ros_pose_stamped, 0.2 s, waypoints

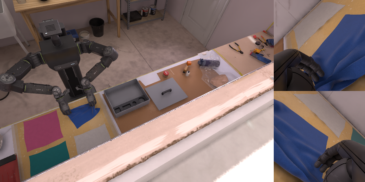R 498 -102 31, 2 3 -100, 100 7 2, 30, tips 13 18 105, 17 61 106, 3 61 105, -10 61 102, -23 63 92. L 503 74 31, 2 -4 -100, -100 4 -2, 30, tips 13 -18 104, 18 -61 105, 4 -61 105, -11 -61 102, -24 -63 92. Base. Camera 1249 38 1248, -47 31 -83, 45 89 7
right_pose: {position: {x: 0.4978, y: -0.1015, z: 0.0308}, orientation: {x: -0.680, y: -0.733, z: -0.018, w: 0.006}}
right_gripper: {position: 0.0304}
right_thumb: {thumb_x: 0.0126, thumb_y: 0.0180, thumb_z: 0.1046}
right_index: {index_x: 0.0174, index_y: 0.0611, index_z: 0.1058}
right_middle: {middle_x: 0.0033, middle_y: 0.0608, middle_z: 0.1055}
right_ring: {ring_x: -0.0103, ring_y: 0.0608, ring_z: 0.1024}
right_little: {little_x: -0.0235, little_y: 0.0628, little_z: 0.0915}
left_pose: {position: {x: 0.5031, y: 0.0739, z: 0.0311}, orientation: {x: 0.694, y: -0.720, z: 0.018, w: 0.007}}
left_gripper: {position: 0.0303}
left_thumb: {thumb_x: 0.0130, thumb_y: -0.0177, thumb_z: 0.1043}
left_index: {index_x: 0.0179, index_y: -0.0606, index_z: 0.1050}
left_middle: {middle_x: 0.0036, middle_y: -0.0606, middle_z: 0.1053}
left_ring: {ring_x: -0.0106, ring_y: -0.0610, ring_z: 0.1019}
left_little: {little_x: -0.0237, little_y: -0.0628, little_z: 0.0915}
base: {forward: 0.0000, left: 0.0000, turn_left: 0.000}

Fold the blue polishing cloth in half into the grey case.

right_pose: {position: {x: 0.5090, y: -0.1012, z: 0.0610}, orientation: {x: -0.680, y: -0.733, z: -0.017, w: 0.006}}
right_gripper: {position: 0.0308}
right_thumb: {thumb_x: 0.0124, thumb_y: 0.0172, thumb_z: 0.1043}
right_index: {index_x: 0.0179, index_y: 0.0618, index_z: 0.1056}
right_middle: {middle_x: 0.0033, middle_y: 0.0608, middle_z: 0.1054}
right_ring: {ring_x: -0.0106, ring_y: 0.0611, ring_z: 0.1027}
right_little: {little_x: -0.0234, little_y: 0.0629, little_z: 0.0915}
left_pose: {position: {x: 0.5136, y: 0.0740, z: 0.0612}, orientation: {x: 0.697, y: -0.716, z: 0.018, w: 0.007}}
left_gripper: {position: 0.0306}
left_thumb: {thumb_x: 0.0129, thumb_y: -0.0170, thumb_z: 0.1043}
left_index: {index_x: 0.0179, index_y: -0.0605, index_z: 0.1050}
left_middle: {middle_x: 0.0035, middle_y: -0.0613, middle_z: 0.1054}
left_ring: {ring_x: -0.0110, ring_y: -0.0604, ring_z: 0.1027}
left_little: {little_x: -0.0231, little_y: -0.0622, little_z: 0.0922}
base: {forward: -0.0002, left: -0.0004, turn_left: 0.000}
